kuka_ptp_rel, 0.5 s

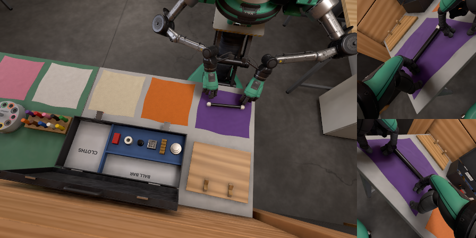R joints 26 44 -44 130 22 -78 41, 417 -100 815, -1 -1 -100, 95 30 -1, 29, tips 16 25 124, 23 70 125, 7 70 125, -10 40 66, -21 39 59. L joints 70 52 -89 128 30 -68 68, 422 81 815, 0 1 -100, -96 29 1, 24, tips 15 -29 123, 24 -69 125, 6 -68 124, -10 -40 66, -22 -39 59. Torso joints 234. Base. Camera 926 -201 1687, -34 -5 -94, -17 98 1

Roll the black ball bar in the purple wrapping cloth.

R: PTP_REL {A1 0.06, A2 -0.09, A3 0.07, A4 0.06, A5 -0.12, A6 0.21, A7 0.02}
R: GRIP(0.0)
R: SET_thumb({thumb_x 3.0, thumb_y 26.6, thumb_z -9.4})
R: SET_index({index_x -1.5, index_y -16.0, index_z -4.2})
R: SET_middle({middle_x -0.3, middle_y -16.6, middle_z -5.2})
R: SET_ring({ring_x 0.0, ring_y -0.2, ring_z -5.4})
R: SET_little({little_x 0.5, little_y 0.8, little_z -3.8})
L: PTP_REL {A1 0.02, A2 -0.20, A3 0.09, A4 -0.25, A5 0.10, A6 0.01, A7 -0.11}
L: GRIP(11.6)
L: SET_thumb({thumb_x -0.1, thumb_y 1.4, thumb_z 1.7})
L: SET_index({index_x 0.5, index_y 0.1, index_z 0.1})
L: SET_middle({middle_x 0.2, middle_y 3.1, middle_z 0.8})
L: SET_ring({ring_x 0.1, ring_y 0.0, ring_z 2.3})
L: SET_little({little_x 0.5, little_y 0.7, little_z 1.3})
